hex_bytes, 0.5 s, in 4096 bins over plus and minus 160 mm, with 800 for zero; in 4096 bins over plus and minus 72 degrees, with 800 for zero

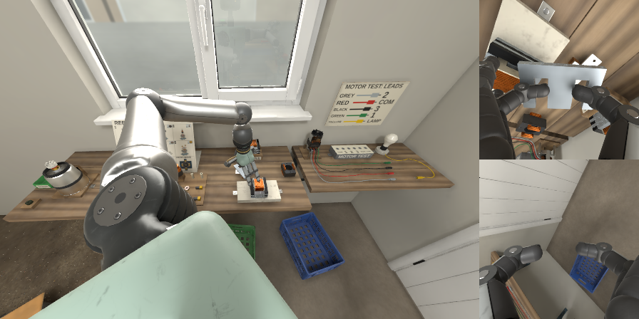R 641 537 -151, 63 76 14, -63 61 -49, 38, tips 0 -29 129, 23 103 129, 0 27 131, -23 103 129. L 21 568 527, 5 99 14, -55 -9 83, 25, tips 0 24 129, 23 -78 145, 0 -19 130, -23 -82 144. Base. Head 52 43. Camera 689, 0 69 73, 100 0 0

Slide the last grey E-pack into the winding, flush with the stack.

800800800800800800B2E8008008008008008008008008008008008009DB63397789D87FB05EB2800800800800800800800800800800800800800800800800800
